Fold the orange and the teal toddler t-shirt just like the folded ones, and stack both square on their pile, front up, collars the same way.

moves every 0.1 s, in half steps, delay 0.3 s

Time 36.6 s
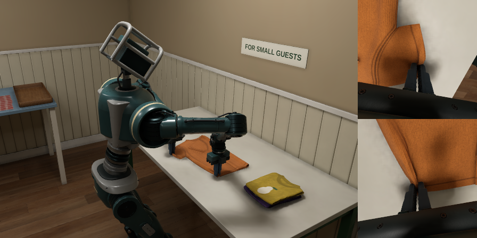C522 R550720592501600500586500551006e555623529 L490719648501600500414501450005e444636699

hold
R500502500500500500495
hold
hold
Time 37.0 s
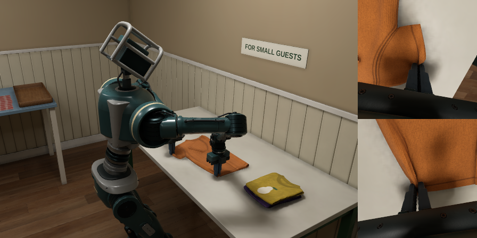C522 R550720592501600500586499551006e555623529 L490719648501600500414501450003e444636699

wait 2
R500498500498500503500 L499492502500500503500
R500492500496500505500 L502478501
R502484501497500508500 L506462502499500502500
R504480501497500508500 L508452506
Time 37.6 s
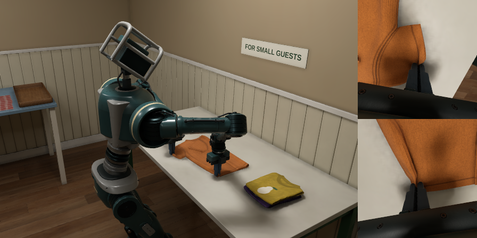C522 R550720592501600500586499551003e555623529 L490719648501600500414501450003e444636699

R504480501494500508500 L513448507499500502500
R503482502494500508500 L516452509498500503500
R505484504496500509500 L521454512498500503500
R506484505495500511500 L527456514
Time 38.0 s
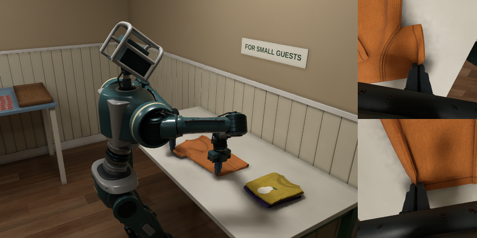C522 R550717592496600498586505551003e555622529 L491712649500600500414500450003e443632700

R508486506493500510500 L530460517500500503500
R508488506494500508500 L533462519
R509488504494500508500 L535466520499500502500
R509488504496500509500 L538470522
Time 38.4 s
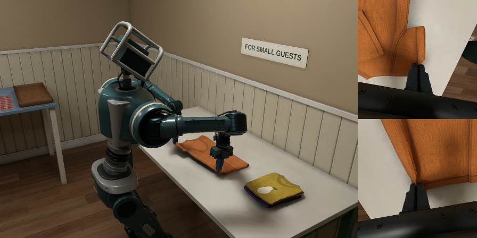C522 R551713592489599494586513550003e555622530 L496701651498600499414498450003e443628701

R508490506496500509500 L541476525499500502500
R510492507494500508500 L542482523498500503500
R511494505494500508500 L542486523
R511494505496500509500 L545488527
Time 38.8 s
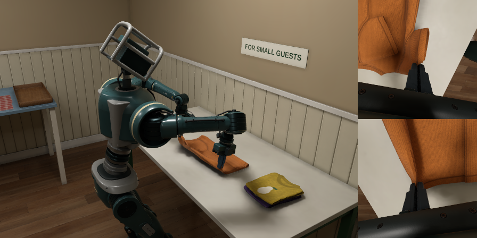C522 R553711593483598490585520549003e555622533 L502694655496600498414496450003e446624700

R511496505496500509500e500504507 L545494527499500502500e528492488
R511500505494500508500e498506523 L545500527
R513500507493498510500e496512526 L547504527500500503500e515502493
R511500508494498508500 L546508526e533508485
